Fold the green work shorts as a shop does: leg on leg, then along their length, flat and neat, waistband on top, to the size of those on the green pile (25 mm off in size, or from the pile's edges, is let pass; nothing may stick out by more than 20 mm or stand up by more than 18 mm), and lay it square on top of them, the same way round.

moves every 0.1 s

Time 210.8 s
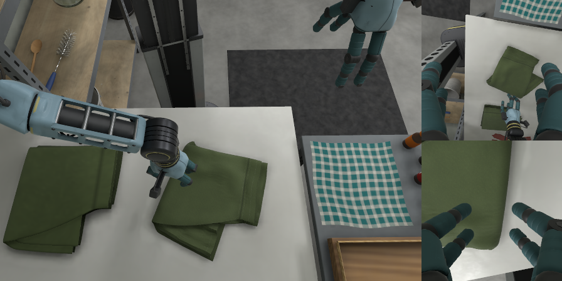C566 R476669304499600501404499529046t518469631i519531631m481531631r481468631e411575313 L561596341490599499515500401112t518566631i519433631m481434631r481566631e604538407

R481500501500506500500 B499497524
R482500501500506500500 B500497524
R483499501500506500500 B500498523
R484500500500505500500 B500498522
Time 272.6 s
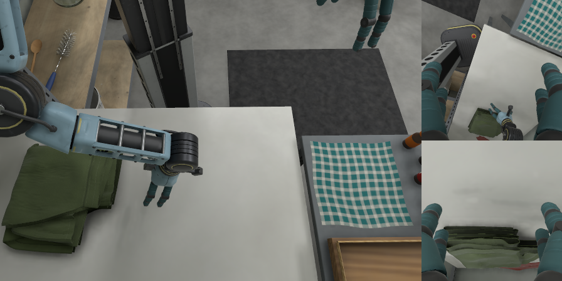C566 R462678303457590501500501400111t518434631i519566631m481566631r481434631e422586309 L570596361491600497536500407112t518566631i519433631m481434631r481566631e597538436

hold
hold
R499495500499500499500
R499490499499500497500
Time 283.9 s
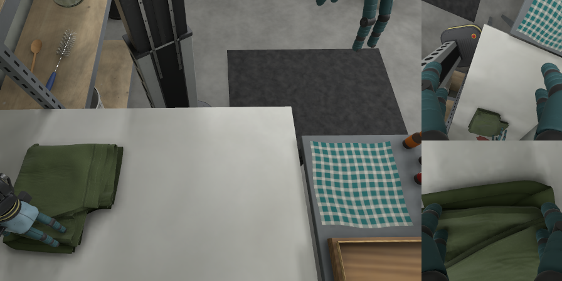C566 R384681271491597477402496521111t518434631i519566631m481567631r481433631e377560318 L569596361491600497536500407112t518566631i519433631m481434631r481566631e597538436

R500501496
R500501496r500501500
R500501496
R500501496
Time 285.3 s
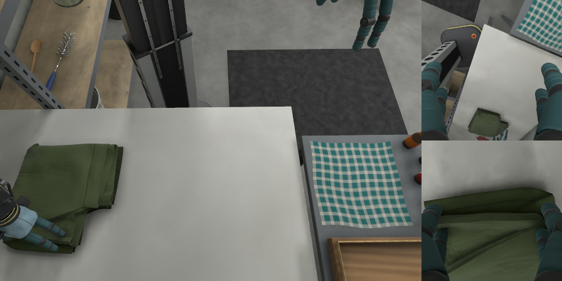C566 R384681268491597477402496521111t518434631i519566631m481566631r481433631e378561317 L569596361491600497536500407112t518566631i519433631m481434631r481566631e597538435

R500501496
R500501496
R500501496
R500501496
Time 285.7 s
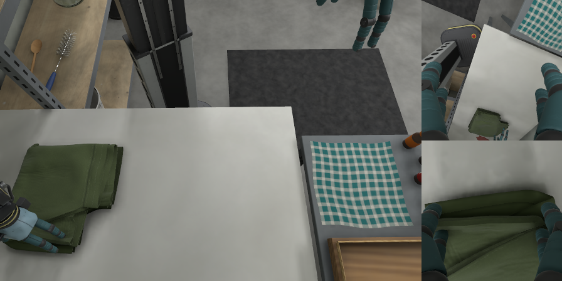C566 R384681267491597477402496521111t518434631i519566631m481566631r481434631e379562317 L570596361491600497536500407112t518566631i519433631m481434631r481566631e597538435

R500501496
R500501496r500501501
hold
R499501498m500497501
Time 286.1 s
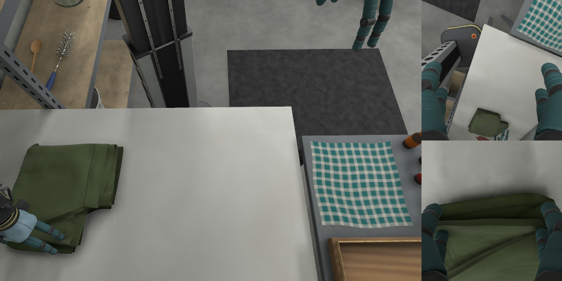C566 R384681266491597477402496521111t518434631i519566631m481566631r481434631e379562316 L569596361491600497536500407112t518566631i519433631m481434631r481566631e597538436

R499501498
hold
R500501499
Rm500499500
hold
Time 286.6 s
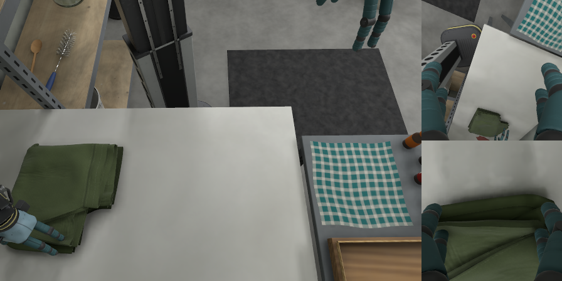C566 R384681266492597477402496521111t518434631i519566631m481565631r481434631e379562316 L569596361491600497536500407112t518566631i519433631m481434631r481566631e597538435

hold
R499494500
R499486501
R499480501
R500479502m500501500r500499500
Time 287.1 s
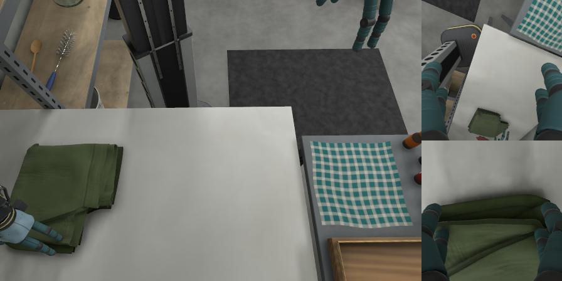C566 R384678265491597477402496521111t518434631i519566631m481565631r481435632e377559317 L569596360491600497536500407112t518566631i519433631m481434631r481566631e597538436

R500485502
hold
hold
R500499501
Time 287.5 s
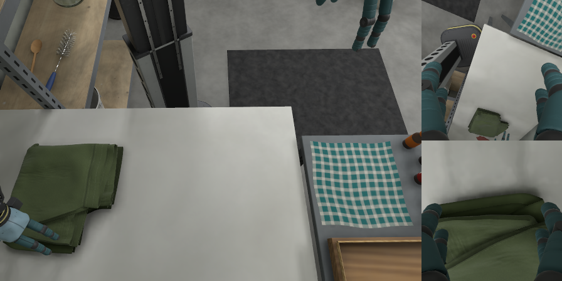C566 R384675266491597477402496521111t518434631i519566631m481566631r481434631e376557317 L569596361491600497536500407112t518566631i519433631m481434631r481566631e597538436

hold
hold
R500496503500501499500t500512500i500488500m500488500r500512500
R500493504501502499500t500513500
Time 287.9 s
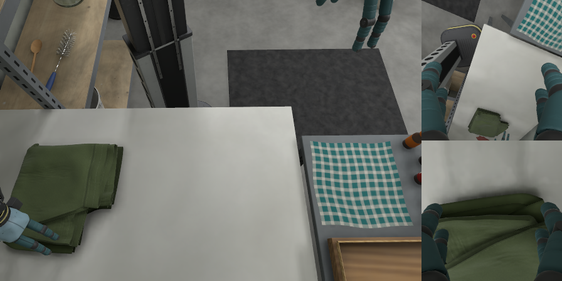C566 R384674266491597477402496521110t518437631i519563631m481563632r481436632e376556318 L569596360491600497536500407112t518566631i519433631m481434631r481566631e597538436

R501493504502507499500t500512500i500489500m500489500r500510499
R501495503502512499500t500511500i500489500m500490500r500509499
R500497503503516499500t500512500i500489500m500489500r500510500
R499499503503518498500t500511500i500489500m500489500r500511500
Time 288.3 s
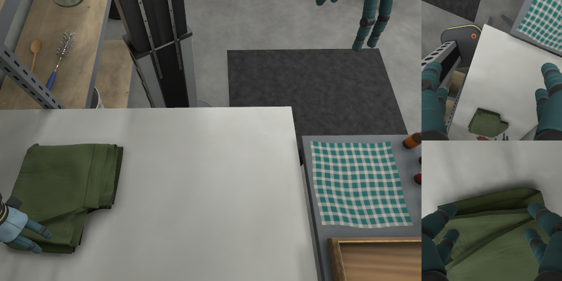C566 R384673267490597480405497532078t518454631i519548631m481549632r481450631e375555318 L569596361491600497536500407112t518566631i519433631m481434631r481566631e597538436

R499499503503518498500t500511500i500489500m500490500r500511500
R499499503503519498500t500505500i500489500m500489500r500511500
R499499503503519499500t500505500i500496500m500496500r500509500
R499499503503519499500t500503500i500495500m500496500r500504500
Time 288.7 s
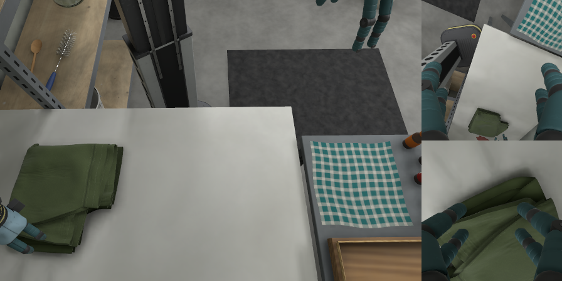C566 R384673268489598486414498552057t518463631i519537631m481538632r481463632e376556317 L569596360491600497536500407112t518566631i519433631m481434631r481566631e597538436

R499499503503518499500i500496499m500497499r500503499
R499499503503518498500t500509499i500485498m500486498r500513498
R498500503504518498500t500503499i500496499m500496499r500504499
R498500503504518498500t500498500i500502500m500501500r500499500
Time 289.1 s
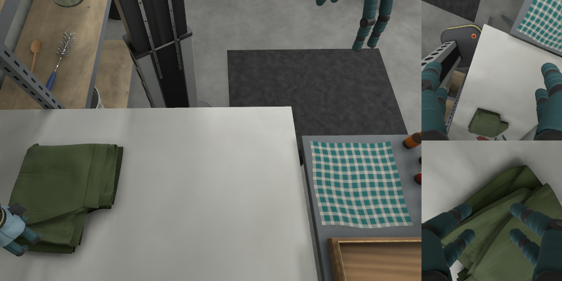C566 R384673268488599492427497569041t518470631i519528630m481530630r481471630e376557317 L569596360491600497536500407112t518566631i519433631m481434631r481566631e597538436

R497499503503518498500
R498499503503518498500
R497499503503518499500
R497499504503519499500
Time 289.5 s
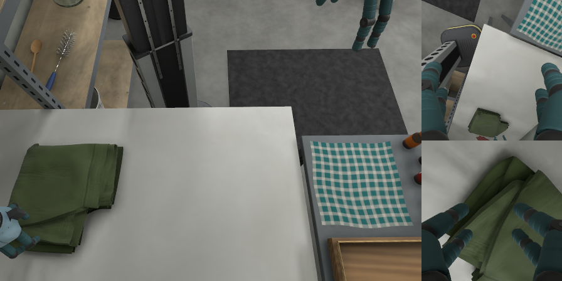C566 R383673269490599498443496582051t518466631i519533631m481534631r481467631e377557316 L569596360491600497536500407112t518566631i519433631m481434631r481566631e597538436

R497499504503519499500
R497499504503518498500
R497499503503518498500
R496499503503518498500
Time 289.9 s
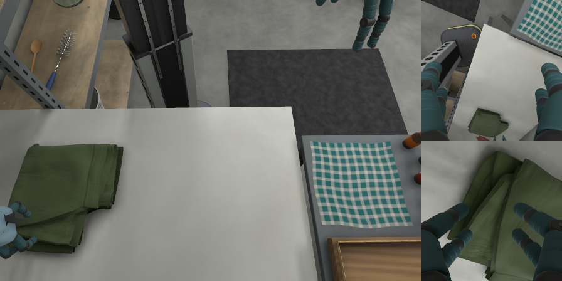C566 R382672270492600504462493592051t518466631i519533631m481534631r481466631e377558316 L569596360491600497536500407112t518566631i519433631m481434631r481566631e597538436

R496500504503518498500
R496500504504518498500
R496499504504518499500
R496499504503519499500
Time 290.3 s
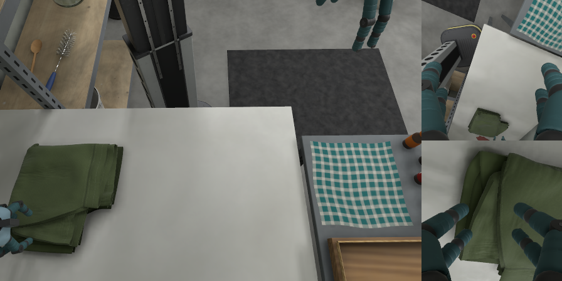C566 R381673271495599509482490598051t518466631i519533631m481534631r481466631e378559316 L569596360491600497536500407112t518566631i519433631m481434631r481566631e597538436

R496499505503519499500
R496500505503518498500
R495499505503518498500
R495499504503517498500
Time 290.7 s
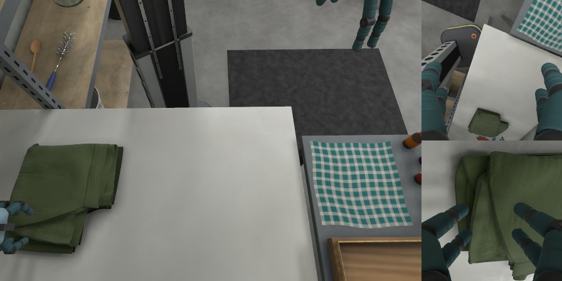C566 R379673273500599513503487599051t518466631i519533631m481534631r481466631e378560316 L569596360491600497536500407112t518566631i519433631m481434631r481566631e597538436

R497499503502513499500
hold
hold
hold
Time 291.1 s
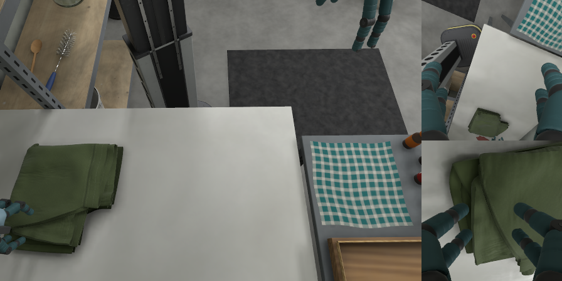C566 R379672273502599515515485598051t518466631i519533631m481534631r481466631e378561316 L569596360491600497536500407112t518566631i519433631m481434631r481566631e597538436

hold
R500502501
R499504500
R500506500
R500506499
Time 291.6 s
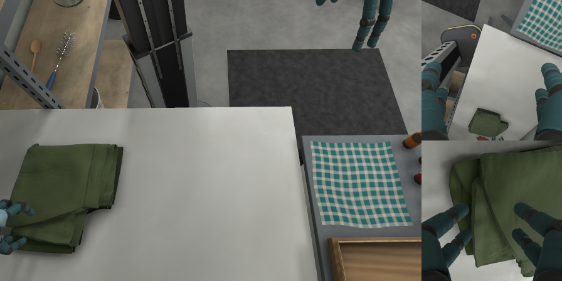C566 R379674273502599515515485598051t518466631i519533631m481534631r481466631e379562316 L569596360491600497536500407112t518566631i519433631m481434631r481566631e597538436

R500506499
R500506499
R500507500
R500507500
